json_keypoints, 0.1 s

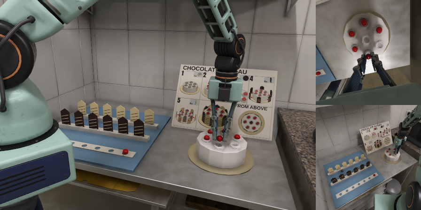R 577 -73 913, 1 -1 -100, 56 -83 1, 18. Base. Camera -16 -477 1251, 60 73 -33, 78 -63 2
{"arm": {"points": [576.6, -71.6, 1033.5, 566.6, -56.6, 913.3, 588.0, -88.5, 913.7]}, "base": [0.0, 0.0, 0.000]}

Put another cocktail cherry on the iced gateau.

{"arm": {"points": [576.4, -71.8, 1017.4, 567.1, -57.3, 897.2, 587.9, -88.1, 897.6]}, "base": [-0.1, -0.1, 0.000]}
